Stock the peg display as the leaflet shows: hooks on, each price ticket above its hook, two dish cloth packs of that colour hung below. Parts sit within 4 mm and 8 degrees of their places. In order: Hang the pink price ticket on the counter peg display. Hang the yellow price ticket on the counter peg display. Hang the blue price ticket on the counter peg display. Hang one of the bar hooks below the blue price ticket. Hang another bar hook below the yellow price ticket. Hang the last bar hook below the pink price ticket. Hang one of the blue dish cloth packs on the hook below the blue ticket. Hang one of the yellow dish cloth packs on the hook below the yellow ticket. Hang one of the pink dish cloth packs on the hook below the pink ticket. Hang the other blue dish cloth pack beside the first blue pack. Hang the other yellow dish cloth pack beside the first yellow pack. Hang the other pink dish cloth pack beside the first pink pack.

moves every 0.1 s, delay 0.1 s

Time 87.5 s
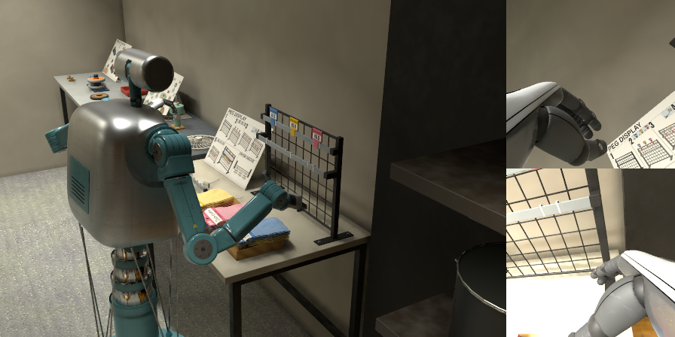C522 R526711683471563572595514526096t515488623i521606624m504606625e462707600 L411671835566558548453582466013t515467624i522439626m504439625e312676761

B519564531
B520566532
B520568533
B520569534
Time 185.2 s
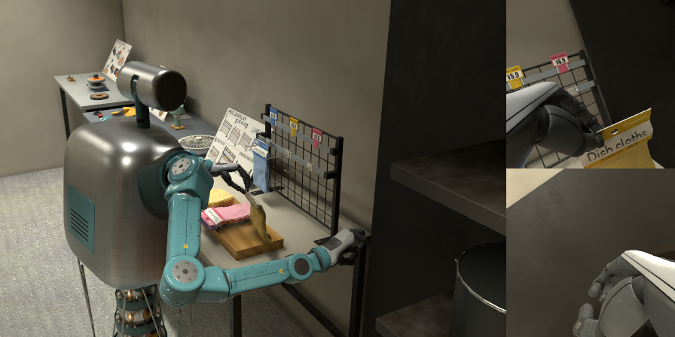C522 R572689563571557540550418528006t518532607i518562608m506543574e461675508 L495697688556578471418547468000t515459624i521446625m503446625e382691726

L529466521493499517500
L514474532494498515500
L498483543494497513500
L486490550495496510500
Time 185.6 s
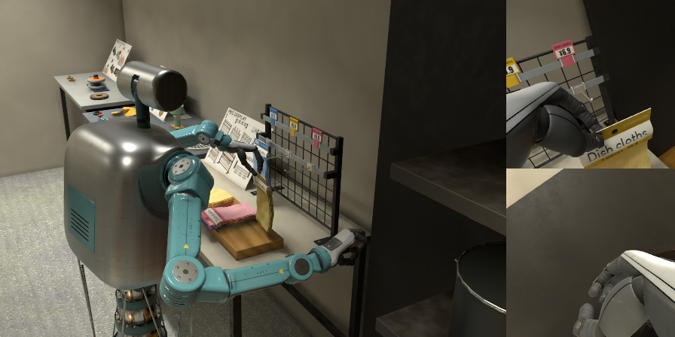C522 R572689563571557540550418528006t518532607i518562608m506543574e461675508 L503685699537586465410523463000t515459624i521446625m503446625e400675735

L482494552496496508500
L484496552496496508500
L488496553496496509500
L498496551497496508500
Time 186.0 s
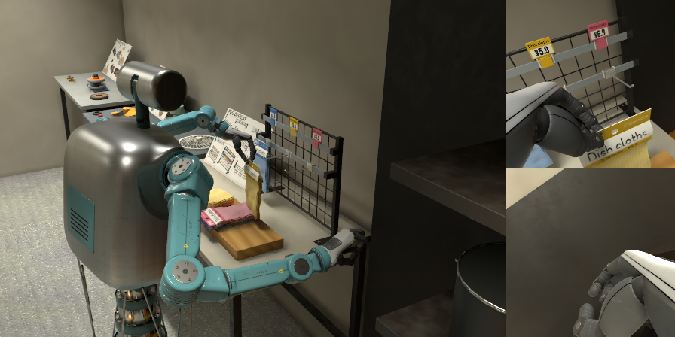C522 R572689563571557541550418528006t518532607i518562608m506543574e461675508 L496682721527588461410509457000t515459624i521446625m503446625e393667740

L509496546497497506500
L519500533498498504500
L522504520
L516505509
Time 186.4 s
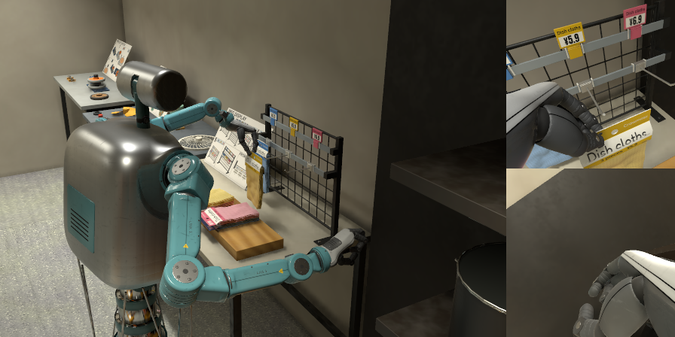C522 R572689563571557540550418528006t518532607i518562608m506543574e461675508 L500682738522588458411499453000t515459624i521446625m503446625e398662740

hold
hold
hold
hold
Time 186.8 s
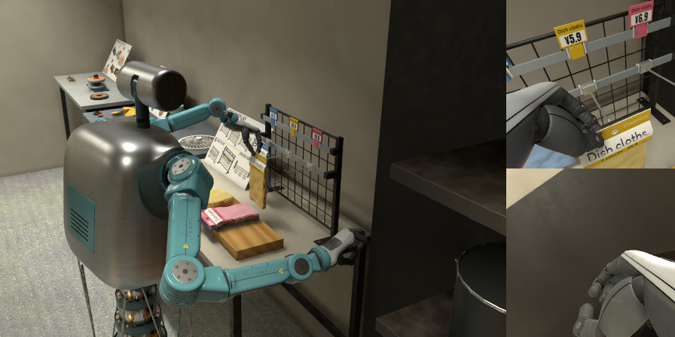C522 R572689563571557540550418528006t518532607i518562608m506543574e461675508 L503683739522588458412500453000t515459624i521446625m503446625e402662739

hold
hold
hold
hold
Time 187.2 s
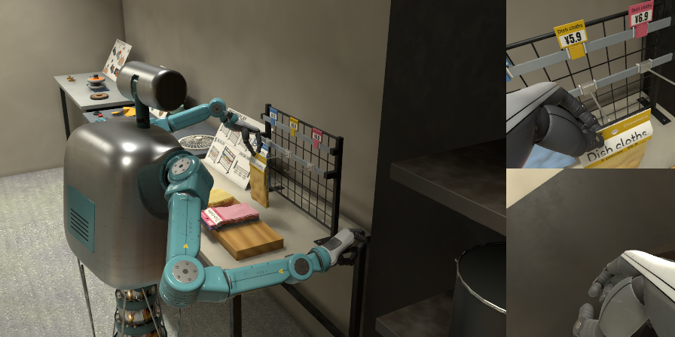C522 R572689563571557540550418528006t518532607i518562608m506543574e461675508 L503683739522588458412500453000t515459624i521446625m503446625e402662739

Lt501483494m501508496
hold
hold
hold
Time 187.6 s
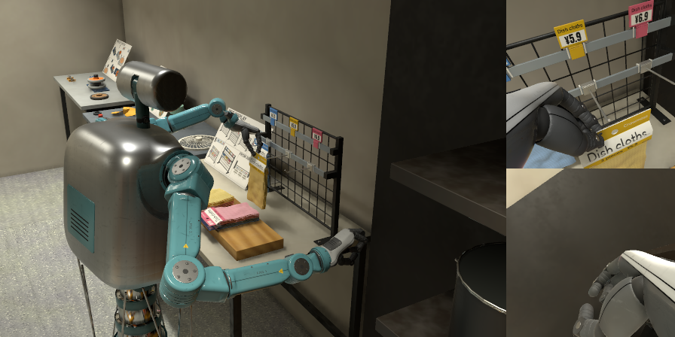C522 R572689563571557540550418528006t518532607i518562608m506543574e461675508 L503683739522588458412500453000t515459625i521446625m504446625e402662739

hold
hold
hold
hold
